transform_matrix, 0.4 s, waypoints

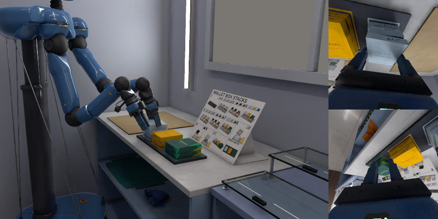R 514 -359 128, 47 -10 -88, 21 98 0, 32. L 560 -150 99, 28 25 -93, -42 90 12, 83. Base. Camera 551 -1755 513, 4 98 -21, 100 -4 1
right matrix: -0.857 0.205 0.473 0.514 0.181 0.979 -0.097 -0.359 -0.483 0.002 -0.876 0.128; gripper: 0.032
left matrix: -0.866 -0.417 0.276 0.560 -0.354 0.901 0.250 -0.150 -0.353 0.119 -0.928 0.099; gripper: 0.083
base: 0.000 0.000 0.000

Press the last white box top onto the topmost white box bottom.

right matrix: -0.857 0.205 0.473 0.514 0.181 0.979 -0.097 -0.358 -0.482 0.002 -0.876 0.128
left matrix: -0.832 -0.423 0.358 0.555 -0.372 0.905 0.206 -0.148 -0.411 0.038 -0.911 0.094; gripper: 0.077
